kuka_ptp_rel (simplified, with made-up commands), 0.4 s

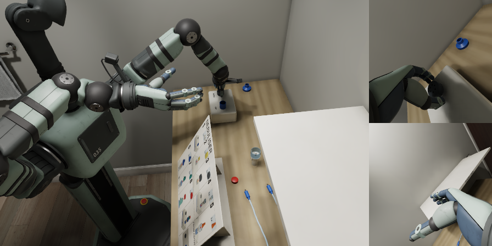R joints 145 22 94 120 64 27 85, 428 85 1379, 39 92 -2, 91 -39 -11, 81, tips 13 -10 103, 18 89 104, 3 90 105, -11 90 102. L joints 134 39 -31 100 37 -10 63, 265 630 891, -1 0 -100, 54 -84 0, 45, tips 13 -10 104, 20 -67 105, 6 -68 105, -9 -34 56. Torso joints 746. Base. Camera 717 -341 1755, -42 57 -70, 87 48 -12

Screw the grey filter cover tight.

R: PTP_REL {A1 0.03, A2 0.13, A3 0.04, A4 0.14, A5 0.03, A6 -0.02, A7 0.05}
L: PTP_REL {A1 -12.27, A2 3.52, A3 8.55, A4 -23.26, A5 12.45, A6 -33.11, A7 18.28}
L: GRIP(45.3)
